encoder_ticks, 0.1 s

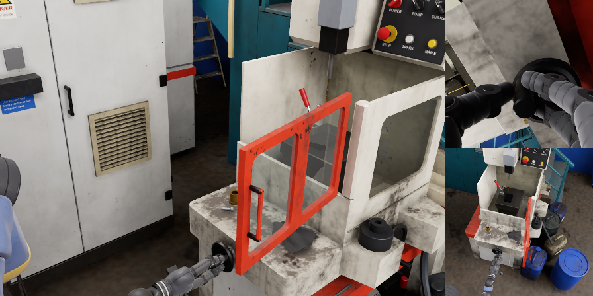R joints -34 40 -6 132 31 -15 -126, 596 -427 843, 100 -8 0, 4 48 -88, 9, tips 0 -16 175, 15 12 176, -15 19 177. Torso joints 644. Camera -129 -1199 1756, 62 65 -45, 73 -69 1
1667,2506,1983,3548,2400,1881,613,9,0,-16,175,15,12,176,-15,19,177,644

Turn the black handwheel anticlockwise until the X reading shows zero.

1668,2505,1982,3548,2400,1882,614,13,0,-17,175,15,17,177,-15,20,177,644
